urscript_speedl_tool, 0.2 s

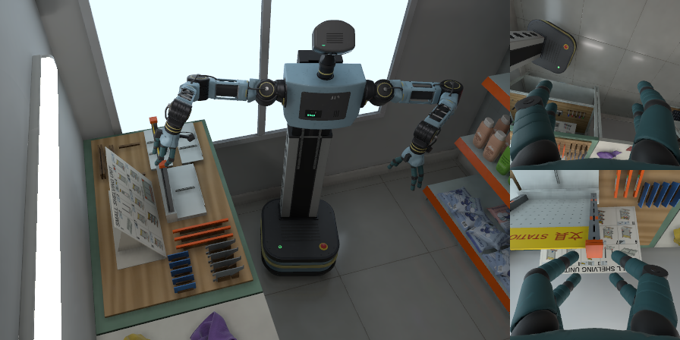R -321 1225 1206, -39 91 -12, 27 -1 -96, 43, tips 18 -29 131, 19 30 131, -19 29 131, -19 -29 131. L 624 1354 1252, -12 99 -7, 51 0 -86, 112, tips 19 66 131, 19 -66 131, -19 -66 131, -19 66 131. Base. Camera 1611, 2 73 68, 100 -2 0

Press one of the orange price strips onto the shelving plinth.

speedl(in_tool([0.000, 0.000, -0.032, 0.00, 0.00, 0.00]), a=5) # right
rq_move(157) # right
set_thumb([0.000, 0.000, 0.000]) # right
set_index([0.000, 0.000, 0.000]) # right
set_middle([0.000, 0.000, 0.000]) # right
set_ring([0.000, 0.000, 0.000]) # right
speedl(in_tool([0.000, 0.000, 0.000, 0.00, 0.00, 0.00]), a=5) # left
rq_move(0) # left
set_thumb([0.000, 0.000, 0.000]) # left
set_index([0.000, 0.000, 0.000]) # left
set_middle([0.000, 0.000, 0.000]) # left
set_ring([0.000, 0.000, 0.000]) # left
set_base([0.000, 0.000, 0.00])
